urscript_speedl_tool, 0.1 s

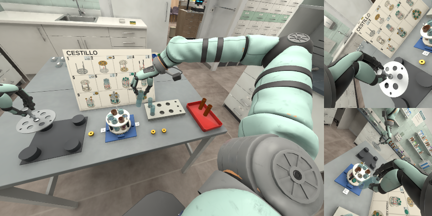R -59 294 370, -17 98 -4, -97 -18 -16, 18, tips 14 23 105, 20 55 105, 5 54 105. L -395 294 240, 0 100 0, 13 0 -99, 11, tips 14 -26 104, 21 -50 105, 5 -49 105. Base. Camera 495, 7 71 70, 100 -9 0

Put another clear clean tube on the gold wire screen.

speedl(in_tool([0.044, 0.186, 0.037, -0.25, -0.01, -0.34]), a=5) # right
rq_move(244) # right
set_thumb([0.000, 0.000, 0.000]) # right
set_index([0.000, 0.000, 0.000]) # right
set_middle([0.000, 0.000, 0.000]) # right
speedl(in_tool([0.000, 0.000, 0.000, 0.00, 0.00, 0.00]), a=5) # left
rq_move(255) # left
set_thumb([0.000, 0.000, 0.000]) # left
set_index([0.000, 0.000, 0.000]) # left
set_middle([0.000, 0.000, 0.000]) # left
set_base([0.000, 0.000, 0.00])
